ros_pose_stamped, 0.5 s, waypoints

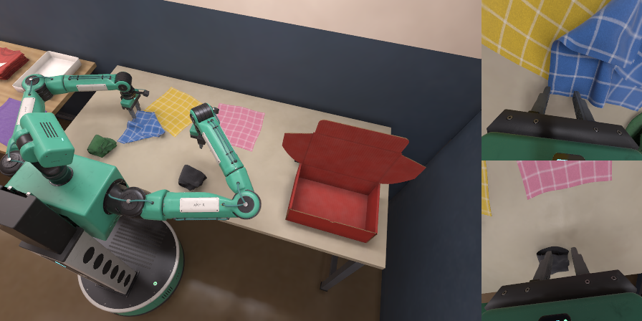R 418 -384 972, 0 1 -100, 1 -100 -1, 38. L 598 92 840, -1 0 -100, -100 -5 1, 46. Base. Camera -249 -738 2019, 52 15 -84, 30 -95 1
right_pose: {position: {x: 0.4183, y: -0.3843, z: 0.9718}, orientation: {x: -1.000, y: -0.004, z: 0.001, w: 0.004}}
right_gripper: {position: 0.0377}
left_pose: {position: {x: 0.5978, y: 0.0925, z: 0.8396}, orientation: {x: 0.725, y: -0.688, z: -0.004, w: 0.003}}
left_gripper: {position: 0.0459}
base: {forward: 0.0000, left: 0.0000, turn_left: 0.000}

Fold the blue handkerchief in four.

right_pose: {position: {x: 0.4184, y: -0.3848, z: 0.9721}, orientation: {x: -1.000, y: -0.004, z: 0.001, w: 0.004}}
left_pose: {position: {x: 0.5983, y: 0.0924, z: 0.8304}, orientation: {x: 0.725, y: -0.689, z: -0.004, w: 0.003}}
base: {forward: 0.0004, left: 0.0003, turn_left: 0.000}
